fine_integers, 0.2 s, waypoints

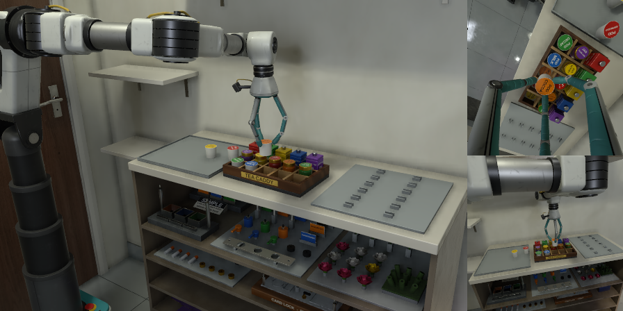R 437 -602 142, 0 0 -100, 100 -8 0, 39, tips 0 -26 199, 22 13 199, -23 13 199. Base. Camera -708 -1270 604, 77 53 -36, 55 -83 -4
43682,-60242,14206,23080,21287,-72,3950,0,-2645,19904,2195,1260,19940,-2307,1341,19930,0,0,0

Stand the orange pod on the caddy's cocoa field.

43655,-60129,12745,23081,21286,-75,2458,0,-2371,19927,1750,991,19800,-1951,1167,19835,1,14,0
